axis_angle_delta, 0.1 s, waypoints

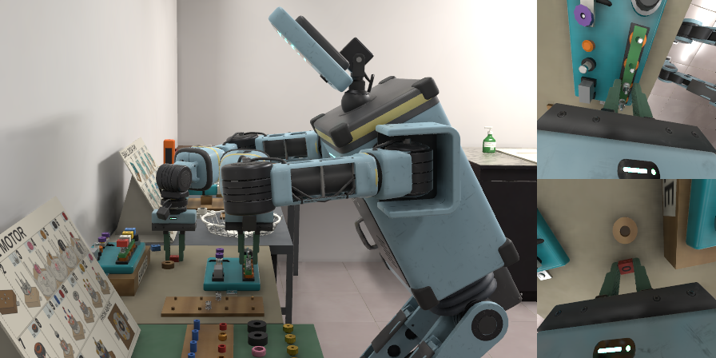R 562 -145 814, 0 0 -100, 100 -4 0, 24. L 376 31 858, 1 0 -100, -100 3 -1, 20. Base. Camera 446 1525 1297, -8 -98 -16, -100 7 2

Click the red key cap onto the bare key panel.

right position: 0.0 0.0 0.0; rotation: 0.23 -0.96 -0.16 0.1; gripper: 1.2
left position: 0.0 0.0 0.8; rotation: -0.67 0.06 -0.74 0.5
base: 0.0 0.0 0.0
